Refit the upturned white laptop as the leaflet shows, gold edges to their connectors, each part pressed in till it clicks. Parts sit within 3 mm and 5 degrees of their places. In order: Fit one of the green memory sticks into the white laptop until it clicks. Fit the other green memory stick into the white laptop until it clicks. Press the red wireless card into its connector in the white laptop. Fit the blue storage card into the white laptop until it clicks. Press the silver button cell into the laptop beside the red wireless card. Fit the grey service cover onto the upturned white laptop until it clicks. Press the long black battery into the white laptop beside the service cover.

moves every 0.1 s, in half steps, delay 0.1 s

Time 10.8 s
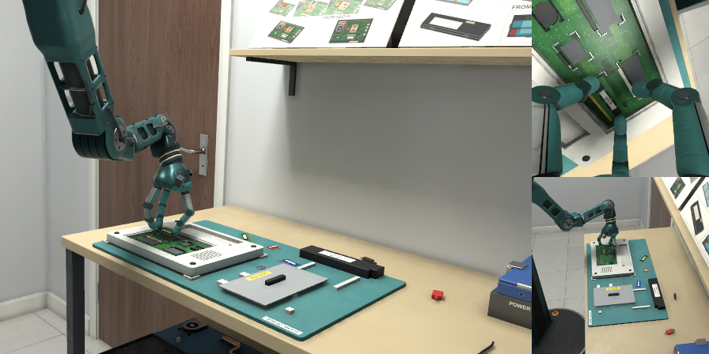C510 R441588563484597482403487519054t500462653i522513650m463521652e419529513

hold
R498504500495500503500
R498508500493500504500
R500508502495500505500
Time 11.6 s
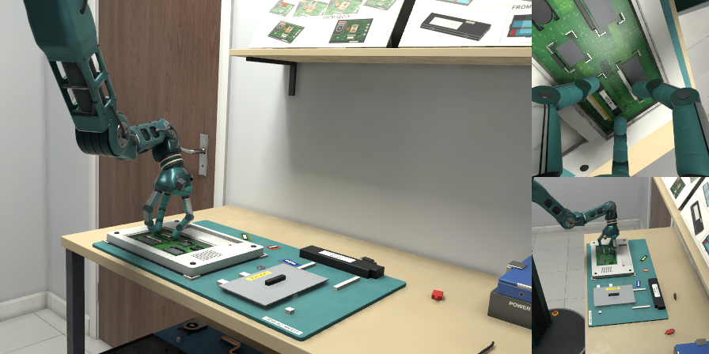C510 R441590563481596478403486520054t500462653i522513650m463521652e420527515

Rt500498499i512507502m502499499
Rt500492500i517510503m498501500
Rt500492500i514508502m497502500
Rt500492501m496502501
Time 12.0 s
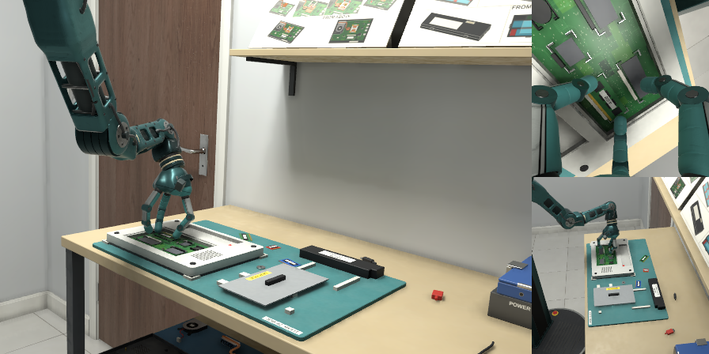C510 R441590564481596478403486520066t500458652i534520652m463521652e420527515

Rt500497500
hold
Rt500501500
R500494500
R500490500t500503500i498499500m503498499
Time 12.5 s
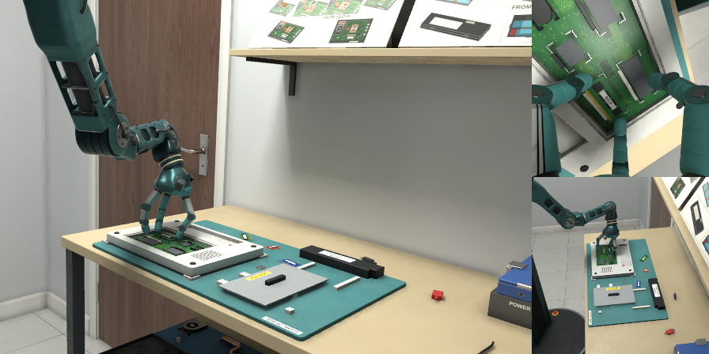C510 R441590563481596478403486520076t500453652i539523652m460523653e420527515

R502492500505500497500t500508500i493496500m508496500
R503498503508500494500t500512500i490494500m511494500
R503500505510500492500t500512500i490494500m510494500
R503500505511500490500t500512500i489494500m511494500
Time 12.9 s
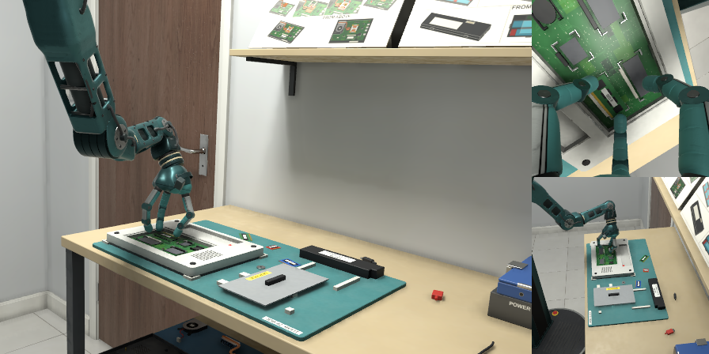C510 R441589564484597482403488519058t500463653i532519653m468519653e419528514

R503502503511500490500t500512500i489494500m511494500
R503502505511500490500t500512500i489494500m511494500
R503502505510500492500t500512500i489494500m511493500
R503502505510500492500t500502499i497498499m504498499
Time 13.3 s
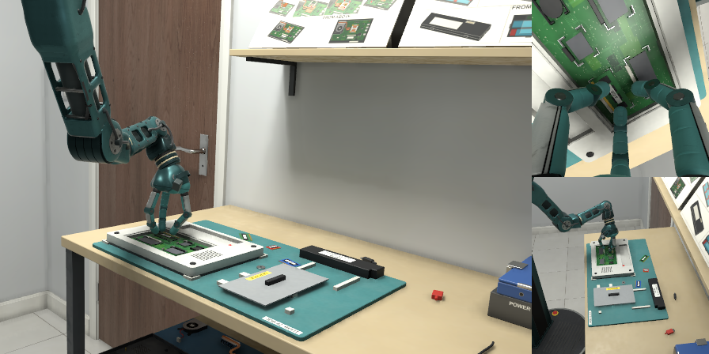C510 R442590565491599489402493518029t500478653i520512653m480512653e417530510

R503500505510500492500t500506498i492496497m508495497
R503502505511500490500t500504500i496498500m503498500
R503502505509500490500t500503500i497498499m503498499
R503502503508500492500t500499501i501501501m499500501
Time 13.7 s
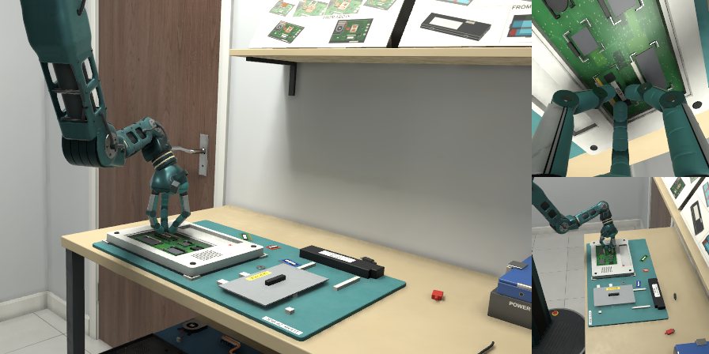C510 R443590566497600497402498518014t500485652i513508652m487508652e416532507

R501504502t500504501i497498501m503498501
R502506500502500499500t500504500i498499501
R500506500t500505500i496498500m504498500
R500506500t500506500i495497500m505497500
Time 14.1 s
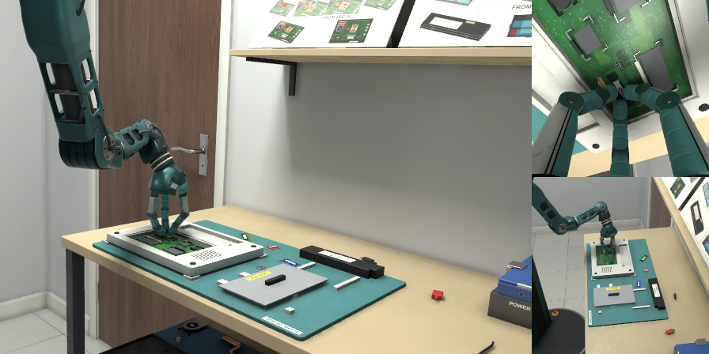C510 R443591567500600500402500518009t500488653i512507653m489506653e415533505

R500506500m505497500
R500506500t500505500i495497500m505497500
Rt500502499i498499499m502499499
Rt500506497i494496496m507496496
